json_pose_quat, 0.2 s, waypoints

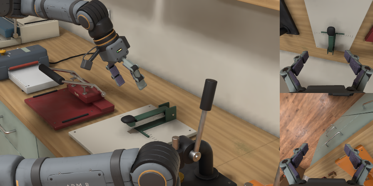R 641 -216 64, 0 0 -100, 0 100 0, 106. L 477 378 156, 41 8 -91, -68 69 -25, 106. Camera 740 -789 685, -18 89 -42, 98 19 -3
{"right": {"position": [0.641, -0.216, 0.064], "rotation": [0.001, 0.000, -1.000, 0.001], "gripper": 0.106}, "left": {"position": [0.477, 0.378, 0.156], "rotation": [0.207, -0.392, 0.895, -0.046], "gripper": 0.106}}

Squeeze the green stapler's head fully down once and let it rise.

{"done": true}
